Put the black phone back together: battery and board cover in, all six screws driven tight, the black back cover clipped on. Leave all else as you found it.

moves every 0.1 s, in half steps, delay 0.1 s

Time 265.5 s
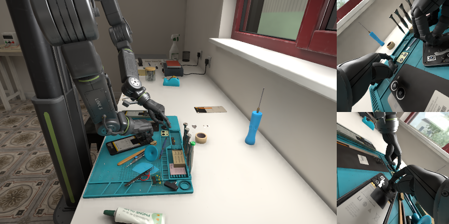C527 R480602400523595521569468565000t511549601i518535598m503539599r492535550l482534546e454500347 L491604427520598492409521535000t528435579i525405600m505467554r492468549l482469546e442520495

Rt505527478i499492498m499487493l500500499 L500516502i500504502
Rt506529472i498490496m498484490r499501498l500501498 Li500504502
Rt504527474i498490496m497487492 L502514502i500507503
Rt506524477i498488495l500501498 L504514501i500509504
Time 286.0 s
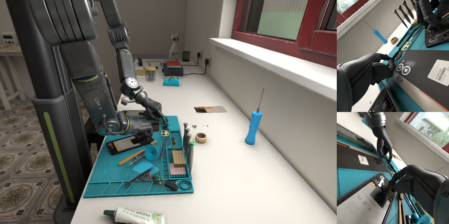C527 R480602399523595522569469565000t511550600i518534599m503539600r492536549l482535544e453499346 L488606437524597491410526535000t528435579i525413604m505467554r492468549l482469546e438522505

R497514504 Li496492497
Ri505508504 Li496491497
Li496490496
Rt497490504
L506496503i496489495
Ri505508504m500503501 L508494503
Rt499499500i504505504m500500501r500500501l500499501 L507492505i496487495
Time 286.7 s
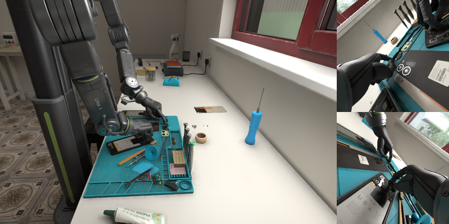C527 R480602399523595522569468565000t511549601i518535599m503539600r492535550l482534545e453499347 L488605437524597491410525536000t528435579i524413604m505467554r492468549l482469546e438522505

Rt502516488i500498500m499491496 L507492505i497486494
Rt505528472i498490496m499484490r500500499l500500499 L507492505i497485494
Rt506527472i497489495m498483489r500500498 Li497483492
Rt504524477i497490496m497487492 L508494503i497484493
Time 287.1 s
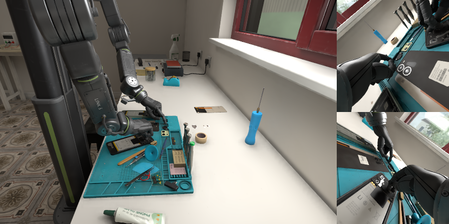C527 R480602400523595522569468565000t514556596i518534598m504533597r492535551l482534546e453500347 L488605437524597491410525536000t528435579i524413604m505467554r492468549l482469546e438522506

Rt505520482i498488495r500500498l500501498 Li497483493
Ri497488494m498491495r500501498 L508496501i497483492
Rt506521481
Ri498488493 Li497482491
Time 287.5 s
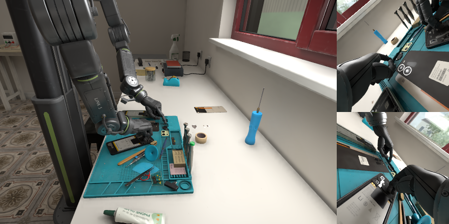C527 R479602400523595522569468565000t512556595i517533599m504531597r492535548l482535543e454499347 L488605438524597491410525536000t528435579i524412605m505467554r492468549l482469546e438522506

Rt504517488i499491495m498495496r500501498l500501498 Li497481490
R498516502t502511495i501495497m498498498 Li497481489
Rt500505500i501499499m498501499 Li497480489
Rt499497503i504501500m498505502r499501498l500501499 L510494502
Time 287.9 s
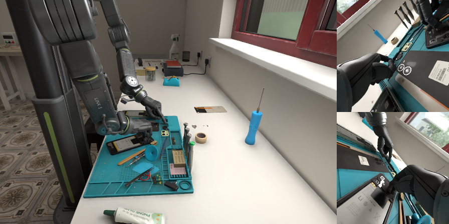C527 R479602400523595522569469565000t512556597i517533599m504531597r492536546l481536542e453499347 L488605438523597491410525536000t528435579i524412605m505467554r492468549l482469546e438522506

R500514502t497489506i505505502m498508504l500501499 L510492502i497480488
Rt495482506i505508503m497510504r500500501l500499501 L508490501i497479488
Rt497486506i505507504m497508504r500499503l501498503 L508488501i497479487
Rr500498504l501498504 Li497480488
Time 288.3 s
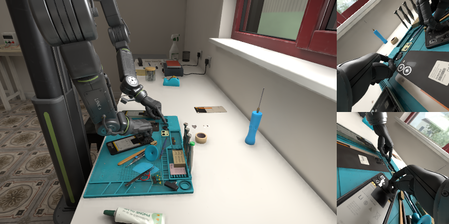C527 R479602400523595521569469565000t511550601i519535598m504535598r491537546l481536541e453500347 L488605438523597491410525536000t528435579i524412605m505467554r492468549l482469546e438522507

R499512504t499498501i503503504m498503503r500499504 Li497481488
R499514504t502516489i500497501m498495498l501499502 L504498501i501498498
Rt506528474i498489497m498488493r500500501 Li503508504
Rt507528473i498489497m497486492r500500498l500501499 Li504509504
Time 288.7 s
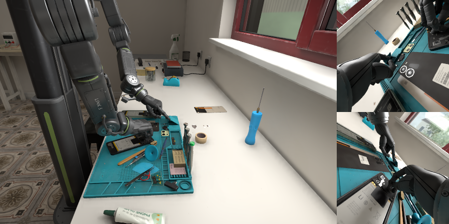C527 R480602400523595522569468565000t513554599i518534598m504536598r492535550l482534545e453500347 L489603438524597491410526535000t528435579i521398598m505467554r492468549l482469546e438522507

Rt504523477m497489493l500501498 Li502505502
Rt505521480i498489495m498491495 L502496498i501502500
R500516500i497488494r500501498 L508488499i500501500
R500514500i497488493 L514480500500498500500i501499499
